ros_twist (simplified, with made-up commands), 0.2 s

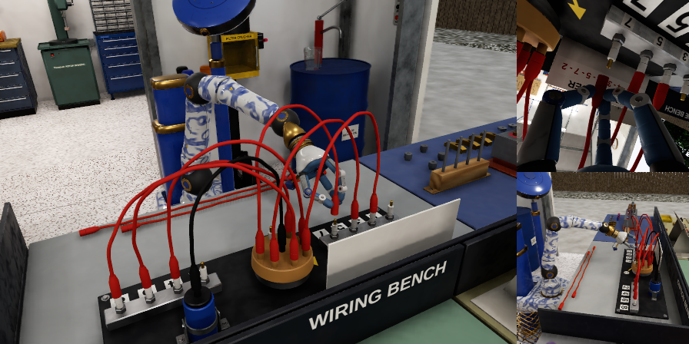R 633 179 131, 88 5 -48, 0 99 11, 8, tips 0 -20 145, 6 5 143, -5 6 141. Base. Camera 1258 -283 592, -82 36 -45, 42 91 -4

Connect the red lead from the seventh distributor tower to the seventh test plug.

twist: {linear: {x: 0.004, y: -0.002, z: -0.002}, angular: {x: 0.00, y: -0.02, z: 0.00}}
gripper: {position: 0.000}
thumb: {thumb_x: 0.000, thumb_y: -0.026, thumb_z: 0.022}
index: {index_x: 0.031, index_y: 0.031, index_z: 0.030}
middle: {middle_x: -0.031, middle_y: 0.007, middle_z: 0.030}
cmd_vel: {linear: {x: 0.000, y: 0.000}, angular: {z: 0.00}}
